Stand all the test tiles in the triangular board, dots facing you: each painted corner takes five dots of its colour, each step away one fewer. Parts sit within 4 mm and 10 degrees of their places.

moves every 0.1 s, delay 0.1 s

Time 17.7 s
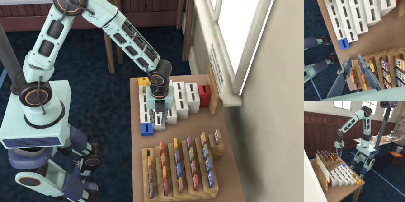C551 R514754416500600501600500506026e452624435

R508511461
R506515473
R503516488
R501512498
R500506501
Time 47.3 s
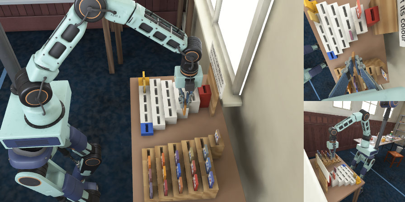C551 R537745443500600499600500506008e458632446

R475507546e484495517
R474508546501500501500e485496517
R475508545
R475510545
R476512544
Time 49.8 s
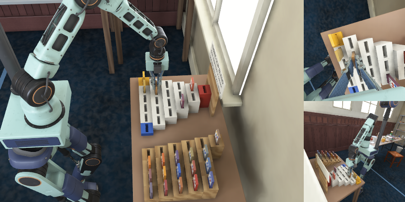C551 R512771486500600500600500506008e453639467

R500502500
hold
hold
R500501500500500500518
hold
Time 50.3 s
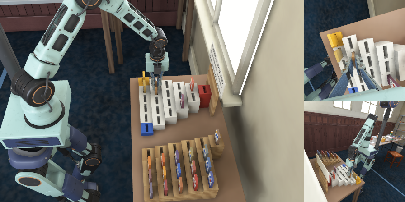C551 R512771486500600500600500506010e453639467

hold
hold
hold
hold
R500496500
R500490500
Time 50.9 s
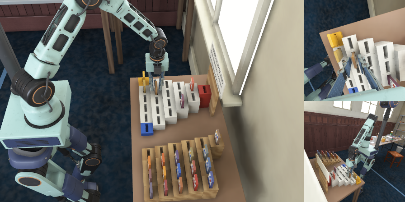C551 R512771486500600500600500506026e453639466

R501481499
R502472498
R508470490
R518473476
R525479465e506495485
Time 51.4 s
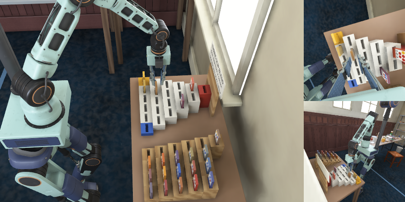C551 R516757481500600500600500507026e450633461

R528483460
R530484460
R531486459
R530487458
R530488457
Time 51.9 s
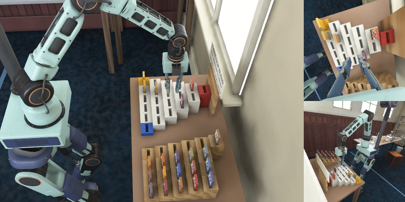C551 R534748456500600500600500506026e457633451

R531488457
R532488457e518510484
R532489457e519512485
R531490458e520514482
R531490458e521516479
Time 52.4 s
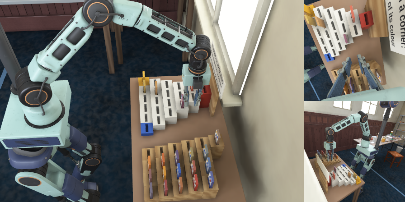C551 R550742435499600500600501507026e469639441

R531491457e521518478
R532493457500500499500e523522477
R531496457
R528500461
R523506468
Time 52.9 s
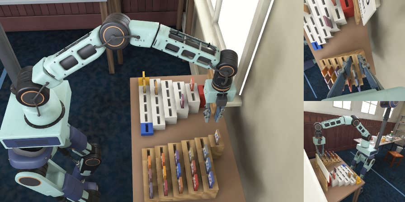C551 R566739413499600500600501507026e482653428

R515512480
R507514491
R502511499
R500505501
R500502500
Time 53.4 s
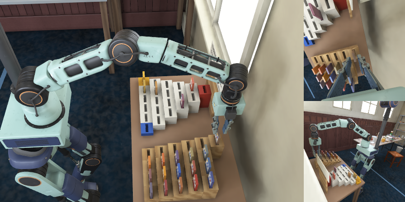C551 R570745408500600500600500507026e486659424

hold
hold
hold
R500507501
R500515501
R500520500
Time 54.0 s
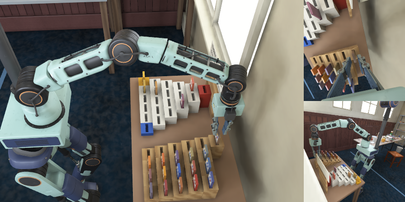C551 R570748408500600500600500507026e486660425

R500521500499500500500
R500516500
R500509500
R500503500
hold
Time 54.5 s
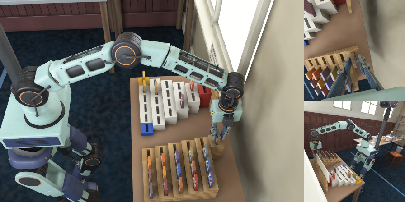C551 R570755407500600499600500507026e487663425

R500500500500500500474
R500500500
hold
hold
hold
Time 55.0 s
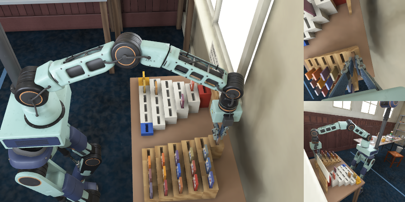C551 R571755407500600499600500507008e487663425

hold
R500499500
R500493500
R500484500
R500472500
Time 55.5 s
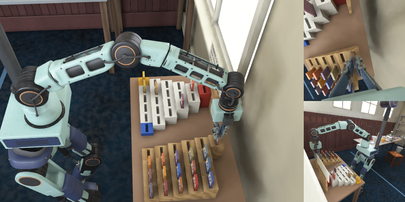C551 R571752408500600499600500507008e487661425

R498465502
R490470511e488479510
R480482523e483473519
R471492534e476467525
R466498539e473468526
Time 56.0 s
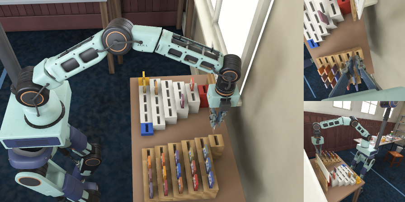C551 R563740417500600499600500507008e478648432

R464503541e473471525
R463506543501500501500e473475523
R463508542
R463509542
R464508541
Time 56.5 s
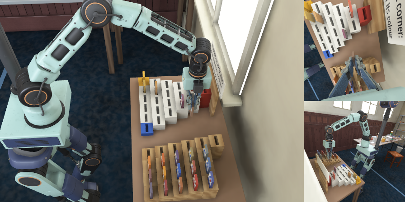C551 R543743439501600499600499506008e463635443

R464510542
R464511542
R464512541
R465514540e482495517
R466518539e485498518
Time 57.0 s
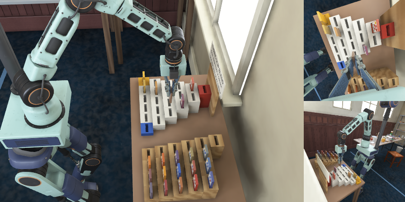C551 R521751463500600500600500506008e451629451

R472521532e491501516
R480522523
R488521513
R496516505
R499510501
